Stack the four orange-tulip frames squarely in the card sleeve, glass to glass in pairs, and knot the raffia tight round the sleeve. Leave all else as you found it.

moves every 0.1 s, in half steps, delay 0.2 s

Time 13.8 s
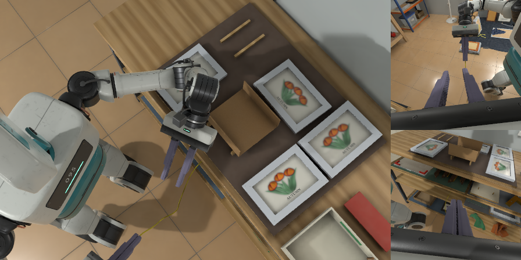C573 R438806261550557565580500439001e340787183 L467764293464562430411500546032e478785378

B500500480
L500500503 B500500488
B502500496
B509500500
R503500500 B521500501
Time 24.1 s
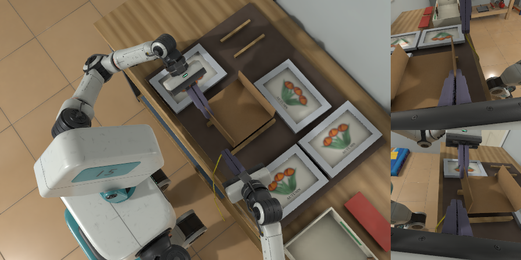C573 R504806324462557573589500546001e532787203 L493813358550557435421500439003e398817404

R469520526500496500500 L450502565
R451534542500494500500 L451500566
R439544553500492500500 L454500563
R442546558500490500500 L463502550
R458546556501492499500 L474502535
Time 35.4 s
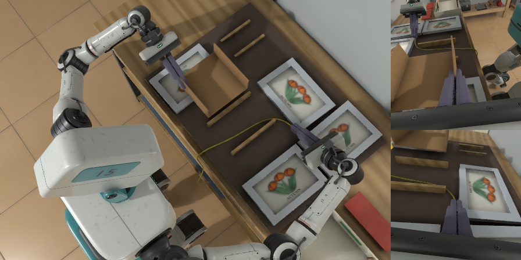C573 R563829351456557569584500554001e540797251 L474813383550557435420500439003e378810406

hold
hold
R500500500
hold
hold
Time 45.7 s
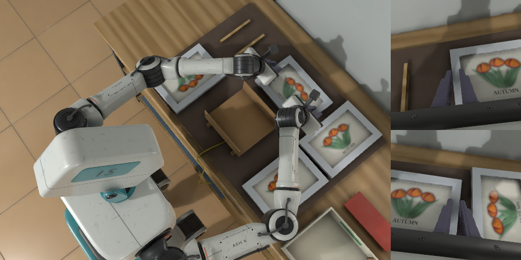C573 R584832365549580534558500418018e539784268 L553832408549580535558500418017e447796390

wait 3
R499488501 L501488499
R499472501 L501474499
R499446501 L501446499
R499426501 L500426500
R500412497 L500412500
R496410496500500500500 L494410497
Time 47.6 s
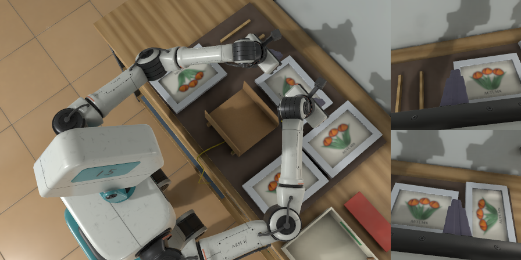C573 R583810364549580535558500418000e539774268 L552810407549580535558500418000e450784391

R503550500 L503550503
R503554500 L501556501
R501558501 L501560499
R500560500 L501560501
R500544500 L500544500
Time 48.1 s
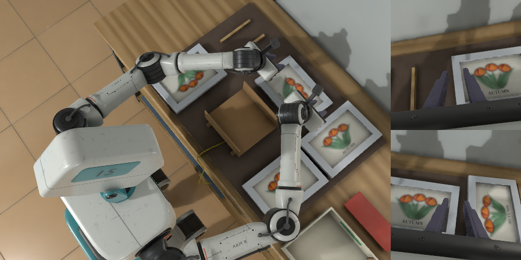C573 R584824364549580535558500418036e539780268 L553824407549580535558500418036e448791391

R500524500 L500524500
R500512500 L500510500
R500506500 L499506501
L500502500
hold
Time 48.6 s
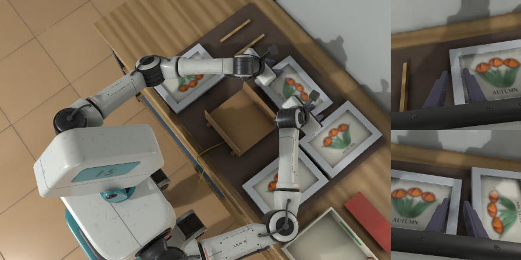C573 R584833364549580535558500418036e539785267 L553832407550580535558500418036e447796391

R500500500500500500464 L500502500499500501464
hold
hold
hold
hold
hold
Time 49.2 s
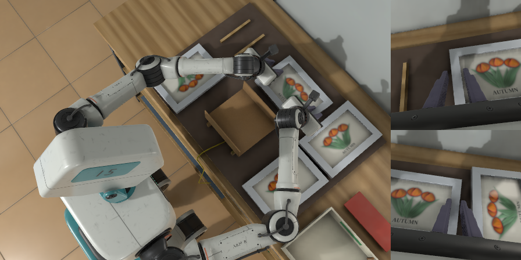C573 R584833364549580535558500418018e539785267 L553832407549580534558500418028e447796390

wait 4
R499490501 L501492499
R499478501 L501478499
R499454501 L500454500
R500434500 L501434499
R500416500 L500418497
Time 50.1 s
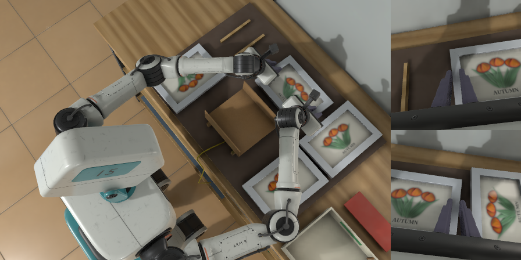C573 R584831364549580534558499418018e539784267 L553831408549580534558500418017e447795391

R497408500 L497408497
R483416492 L485416489501500499500
R466436481503500497500 L468436479503500497500
R442462466505498494500 L441462463505498494500e469516529
R421482456505498494500 L420482452507498493500e454534536
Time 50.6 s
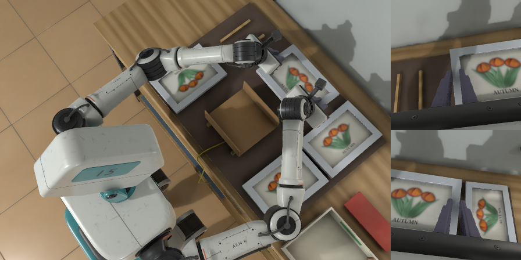C573 R582809364549580535558499418018e539774268 L552809407549580535558500419017e449784391

R410492451505498494500 L409494445507498493500e446516542
R407496448505498494500 L408496444505498494500e440496546
R407498448505496494500 L408498444505500494500e444476541
R411502449505496494500 L409500445504500496500e449472535
R415506453504496496500 L415506448504500496500e456466528
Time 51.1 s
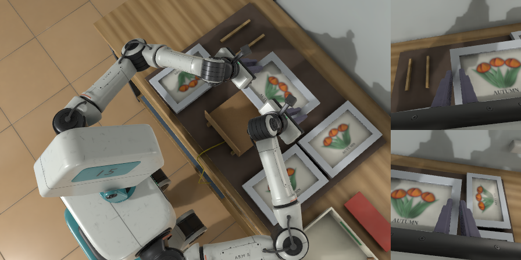C573 R562803352555574539559500419018e543773255 L531803394554574540560500420017e436787402

R423510457504498496500 L422510452504500496500e464458522
R439510466503498497500 L437510462503500497500e474460514
R456508477501498499500 L457510472501500499500e483470509
R477504487501498499500 L478504486e490478505
L493504493500500500500
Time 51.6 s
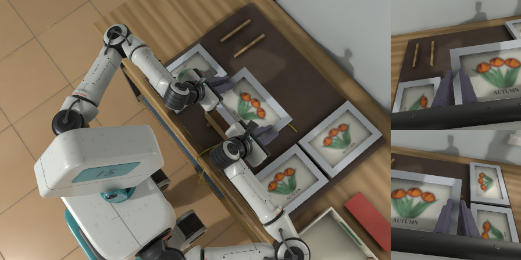C573 R541804339558569544560500420018e544775250 L509804381558569544561500421017e425777409

hold
hold
R497522500 L499522499
R497542500 L499542499
R494536497 L496538496
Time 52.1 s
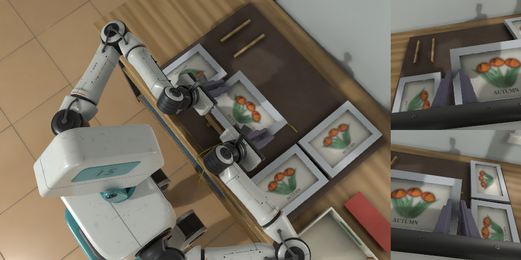C573 R538805338558568544560500420018e544775250 L506805380558568545561500421017e424775409

R490518493499500501500 L491520492499500501500
R491512495495500509500 L493512493493500507500
R497512500489500515500 L500512497489500515500
R501516501492500512500 L503516500492502512500
R500522503496500507500 L503522500495500506500
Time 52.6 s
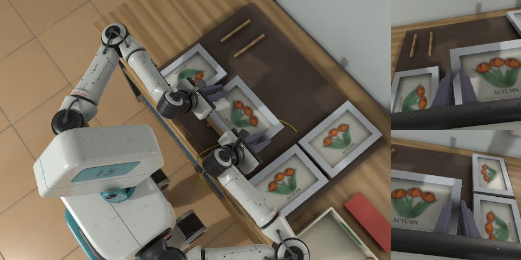C573 R537813337557570543561500420018e544779249 L505812379556571543561500421017e424779410

R500532503496500507500 L503534500495500506500
R502540504495500509500 L503540500493500507500
R500536503496500507500 L503536500495500506500
R500526503497500506500 L503526500496500504500
R499516501 L501516499
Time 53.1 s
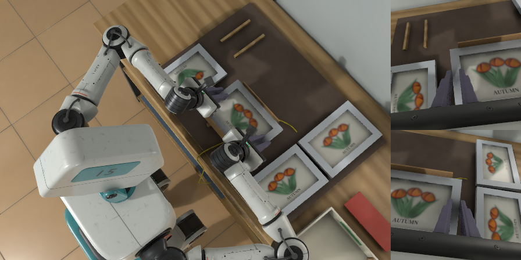C573 R537820337550578538561500420018e543782249 L505820379549578538561500421017e424782409

R499510501500500500510 L501510499500500500510
R499504501500500500508 L501504499500500500508
hold
hold
hold
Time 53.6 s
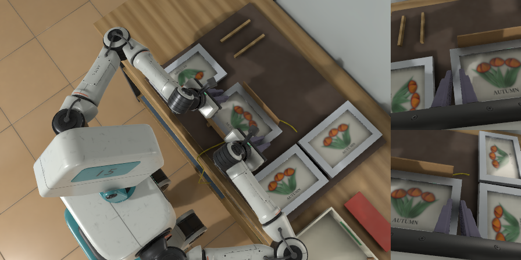C573 R538825337548580536561500420019e543784249 L506825379547580537561500421017e423784409

hold
R501500499 L499498501
R501492499 L499492501
R500482500 L500482500
R500468500e502476504 L500468500
R500454500500500500510 L500454500500500500510e504474501
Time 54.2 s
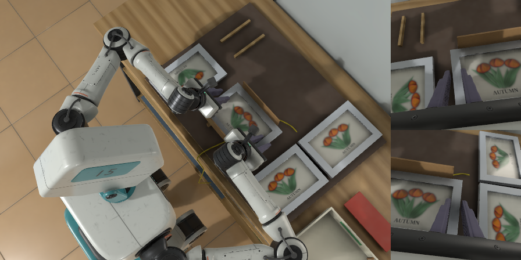C573 R537824337548580536561500420026e543783249 L506824379548580537561500421025e424783409

R500440500 L500440500e504460501
R500432500 L500434500
R500442500 L501444499
R499460501 L500460500e500470500
R500480500 L500478500
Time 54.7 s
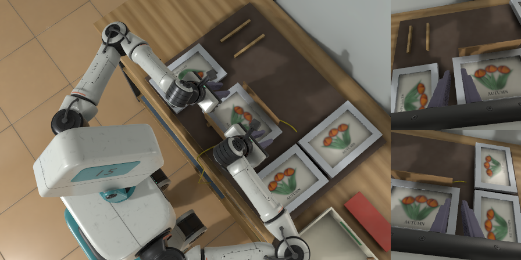C573 R537810337548580536561500420035e543775251 L506810379548580537561500421025e425775409

R500494500 L500492500
hold
hold
hold
hold
R501492499503496506503 L478502507501500499500
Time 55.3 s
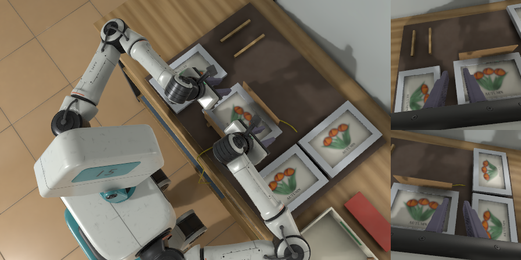C573 R537805337548580536561500420036e543773252 L506805379547580537561500421035e426771409

R501484496508490512500 L454502512
R503474494512486516500 L427502518501498496500
R504466493514482521500 L412504523504498496500
R501462493515480525500 L422504521504498496500
R501464493515480522500 L444502514
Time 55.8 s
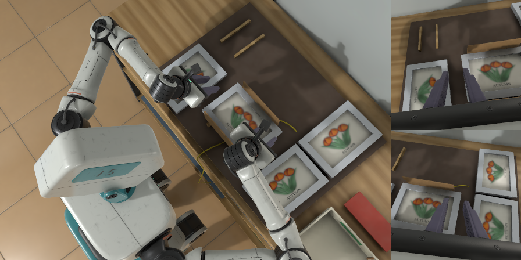C573 R538800336536581545566511426039e544773245 L493805382550578538561500421035e417772412

R503480494509488514500 L472502507
R501494499 L492502503
hold
L500500500
R501498499500500500500 L500502500
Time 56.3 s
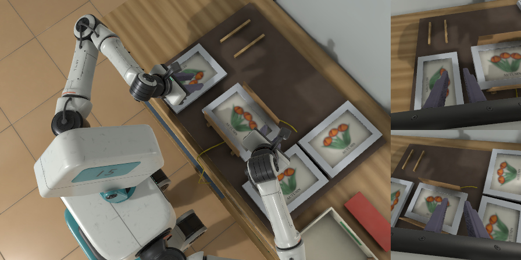C573 R538794335520581555572527436039e544776234 L483806385551577539562500421035e404773415

R501492499504496504500 L503518503501500499500
R501484496508492510500 L507540507504500496500
R501476493509486517500 L513562509505500494500
R501468493514482521500 L516578512507500493500e486540501
R502464491515482522500 L515578511507500493500
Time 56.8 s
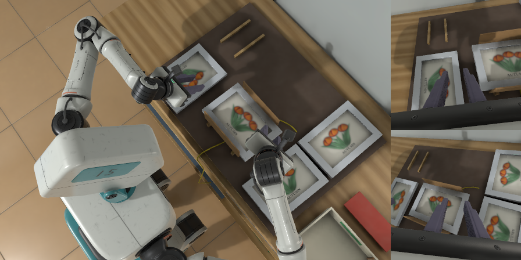C573 R538792334513580559573533440039e543776232 L485812386552575541562500421035e403776415

R504462490514482523500 L512566508504500493500
R502462491514480523500 L506544505
R501462490515480522500 L501524501500500500500
R502460489515482522500 L500512500
R502462489515482522500 L500506500500500500465
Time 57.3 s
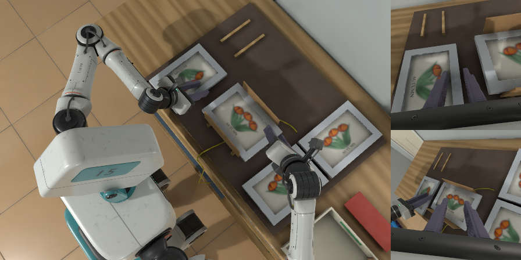C573 R539782332485570569573556460039e542779226 L488829388556571544562500422035e400786415

R501460490515480522500
R502462489514482521500
R501478493508490512500
R500494497
hold
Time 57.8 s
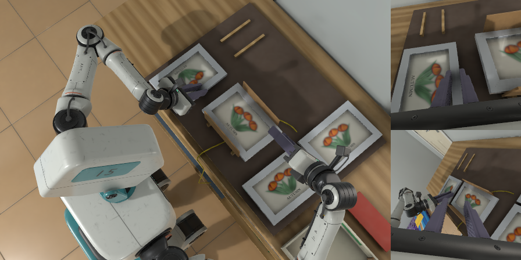C573 R540771329460555574565574480039e542782227 L488830388555571544562500422017e400787414

hold
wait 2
R501486496505494507500 L500488500
R502474491509488514500 L501474499
R502470491511486518500 L504448496501504499500
R502472491515484511500 L505424491503510497500
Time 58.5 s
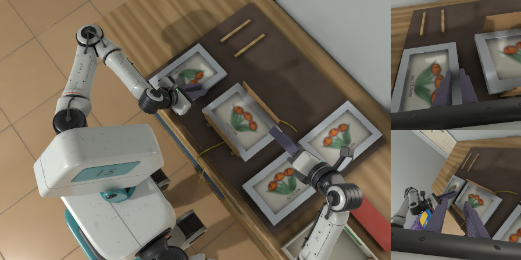C573 R540769328455551573562577485039e542782227 L488828388556571543562499422017e400787415

R501482493529472477500 L506408487501514496500e492454506
R500494497545462444500 L509402484501518496500e490452505
R500500500553458429500 L512412481501522493500e483460501
R500500500556458426500 L514430478501524493500
R500500500556458426500 L516454474500528492500
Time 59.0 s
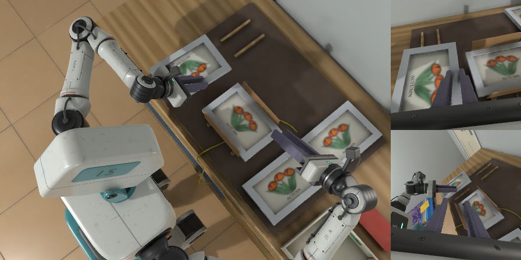C573 R540764326445542572576560523039e543784232 L489806385563569536552497414017e399777415

R499500501554456428500 L517472469499532489500
R499500501554456428500 L514480470499532489500
R500500500556458426500 L515482468501532490500
R501500499556458426500 L515482468501532490500
R500500500556456426500 L515480468499532489500
